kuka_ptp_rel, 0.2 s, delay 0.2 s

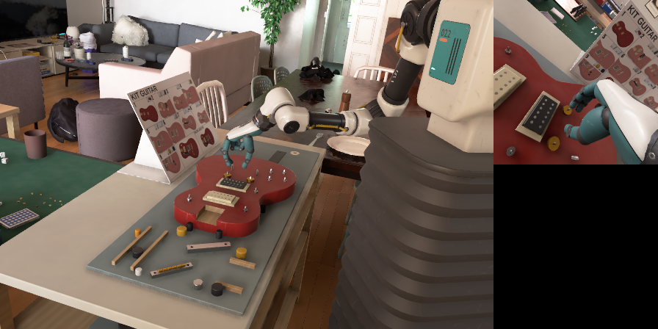R joints -13 30 112 5 -67 42, 382 -398 106, 0 -1 -100, 89 -46 1, 29, tips 15 24 125, 23 68 125, 7 69 125, -10 40 66, -21 39 60. Torso joints 444. Base. Camera 611 739 604, -20 -90 -40, -98 18 9

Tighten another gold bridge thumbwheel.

PTP_REL {A1 -3.07, A2 7.55, A3 0.20, A4 13.06, A5 7.59, A6 -12.77}
GRIP(29.3)
